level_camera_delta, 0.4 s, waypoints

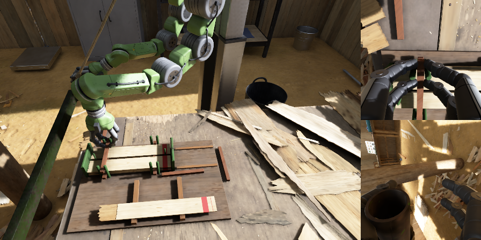R -493 620 901, -82 50 -30, 47 87 17, 73, tips 18 -46 147, 18 42 146, -18 42 146, -18 -45 146. L -284 646 556, 0 100 1, 100 0 7, 7, tips 18 11 146, 18 -12 146, -18 -12 146, -18 11 146. Base. Camera 1438, 0 69 72, 100 0 0

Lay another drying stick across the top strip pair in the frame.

R500506501500500500499t500501500i500500500m500500500r500502500 L499513500500500500493t500492497i500512495m500511495r500489495 B500500500
